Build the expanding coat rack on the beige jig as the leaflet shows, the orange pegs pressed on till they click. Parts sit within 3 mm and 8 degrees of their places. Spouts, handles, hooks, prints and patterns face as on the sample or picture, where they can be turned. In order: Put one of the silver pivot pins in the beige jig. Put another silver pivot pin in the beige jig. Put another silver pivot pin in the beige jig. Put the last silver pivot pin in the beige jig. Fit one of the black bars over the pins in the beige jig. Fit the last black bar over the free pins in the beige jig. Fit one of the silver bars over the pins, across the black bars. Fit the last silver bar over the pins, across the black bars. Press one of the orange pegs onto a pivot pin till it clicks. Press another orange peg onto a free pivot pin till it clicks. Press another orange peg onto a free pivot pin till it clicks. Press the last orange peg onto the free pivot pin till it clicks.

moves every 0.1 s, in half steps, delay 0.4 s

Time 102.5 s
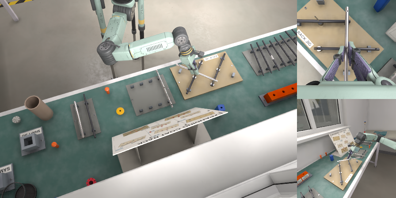C566 R566750405545587479458500409010e452722412

R500522500
R500522500
R500518500
R500510500
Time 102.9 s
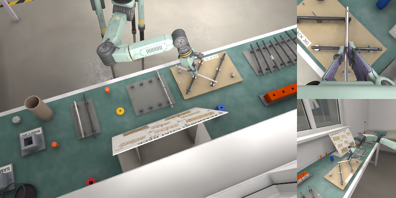C566 R566753405546587480459500409010e451724412

hold
hold
R500500500500500500511
hold
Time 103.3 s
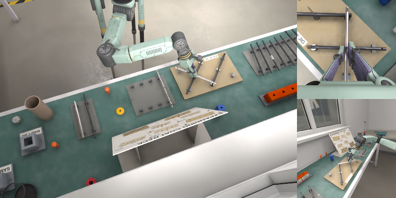C566 R566757405546587480459500409010e451726412

hold
hold
hold
hold
hold
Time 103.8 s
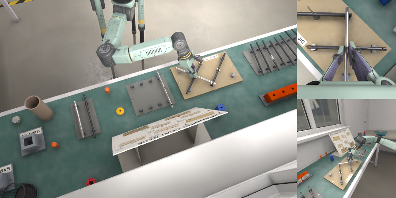C566 R566757405546587480459500409019e451726412

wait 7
R500478500
R497454500500502500503
R493440498500510500500
R486436495501518502500
R476444488500526500500
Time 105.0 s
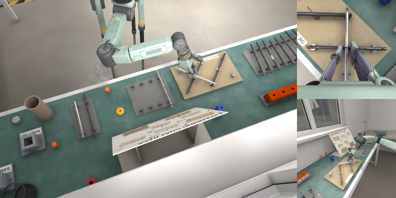C566 R566756405546587480459500409021e451725412

R464456485500532500500
R453470480500534500500
R445478476500536500503
R437488472498536501500
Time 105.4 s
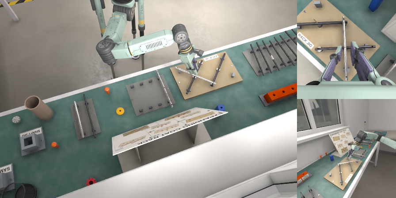C566 R563743404543587474447501415024e451716414

R433494470498536501505e462490513
R427498469500536500500
R427502469500536500500
R430504470500534500500
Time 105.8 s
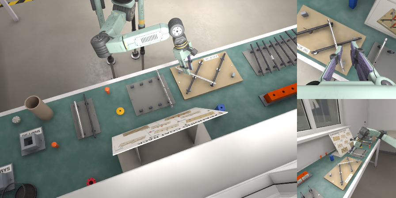C566 R552737399535587464427500431027e444710417

R431508471501532502500
R435518473500524503500
R442526476498516501503
R461532484500510500500
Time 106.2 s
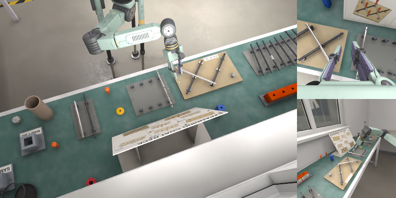C566 R536738392524586456412501453029e434709420

R482534493
R497528500
R500520500
hold
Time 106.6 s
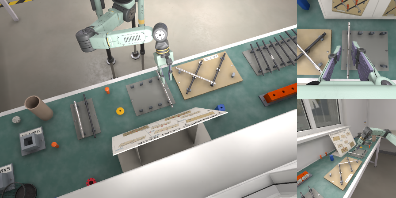C566 R524743387517586453406500466032e426712423

R500502500
R501500502
hold
hold
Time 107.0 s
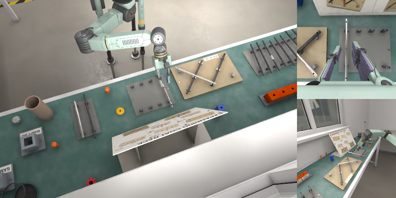C566 R523747387517586453406500466032e425714423

hold
R501520502500500500493
R501542502501500502490
R501550502
R501542502
R498534501
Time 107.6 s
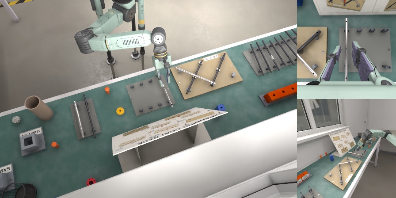C566 R524748388517586453406500466030e425714423

R500524500
R500512500
hold
hold
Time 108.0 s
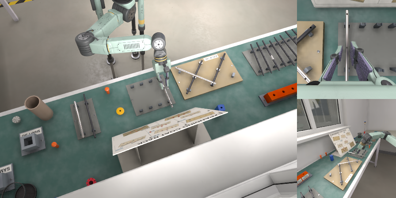C566 R524758388516587453406500466022e424718422

R500500500500500500478
hold
hold
hold
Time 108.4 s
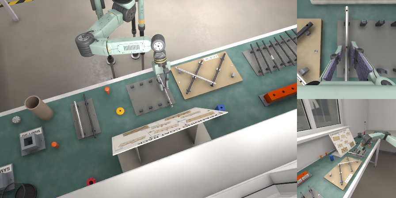C566 R524760388517587453406500466022e424719422

hold
hold
hold
hold
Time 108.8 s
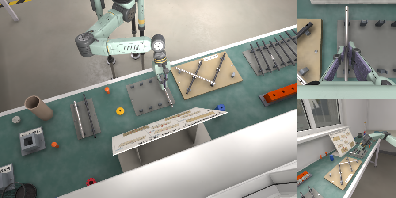C566 R524760388517587453406500466010e424719422

hold
hold
R500476500
R504452502500498500500
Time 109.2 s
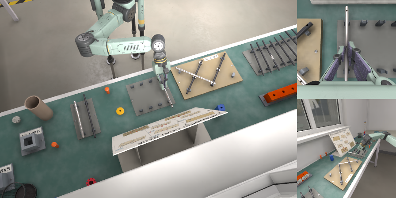C566 R524760388517587453406500466010e424719422

R520430507500488500500
R538422514500478500500
R562432524500470500500e544480485
R583452531500468500500
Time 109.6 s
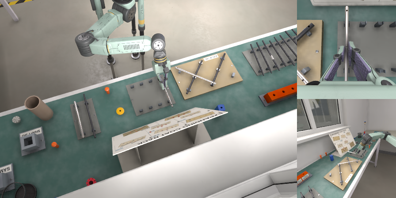C566 R524755388517587453406500465010e425716423

R595468534499470498500
R599478539499470498500
R601488539500472500500
R601496539500472500500
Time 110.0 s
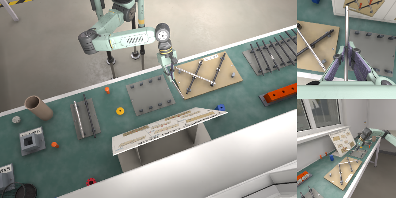C566 R537740393526587458415500447010e434711420

R600500538499474498500
R599500539499474498500
R600500541499474498500
R601504539500474500500e586512496
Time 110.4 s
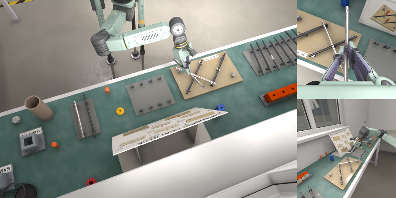C566 R558737401533587464428499430010e451708416

R599508539500472500500
R597514537500474497500
R588522535500480497500
R576532528499486498500
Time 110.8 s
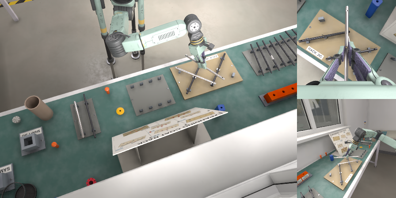C566 R580738410540587471443499418010e470709415

R546536515
R519536506
R503528500
R500520500
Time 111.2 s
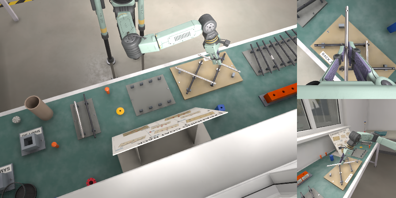C566 R600742417544587478457499410010e487712416

hold
R499504498
hold
hold
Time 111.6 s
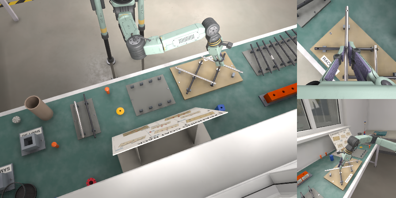C566 R603748418545587478457499410010e488715416

R498508501
R498516501501498502500
R497520500
R500518500
R500518500
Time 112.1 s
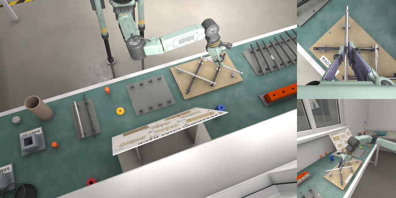C566 R602750418545587478457499410010e488715416

R500520500
R500522500
R500520500
R500510500
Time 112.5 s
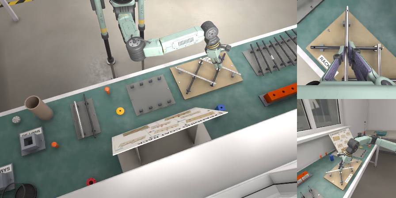C566 R602754418544587479458499409010e488717415

hold
R500502500
hold
hold
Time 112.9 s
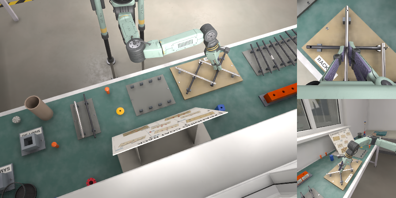C566 R602757418544587479458499409010e487719414

R500502500501500502511
hold
hold
hold
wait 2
